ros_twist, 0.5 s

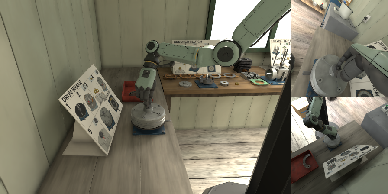R 487 -327 133, -1 0 -100, 65 76 0, 9, tips 19 36 148, 21 76 150, 8 53 79, -13 50 71. Camera 729 441 575, -25 -85 -45, -96 29 0

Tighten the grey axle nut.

twist: {linear: {x: -0.001, y: 0.000, z: 0.000}, angular: {x: 0.00, y: 0.00, z: -1.55}}
gripper: {position: 0.000}
thumb: {thumb_x: 0.002, thumb_y: 0.001, thumb_z: 0.000}
index: {index_x: 0.000, index_y: 0.000, index_z: 0.000}
middle: {middle_x: 0.000, middle_y: 0.002, middle_z: -0.002}
ring: {ring_x: 0.000, ring_y: 0.002, ring_z: -0.003}
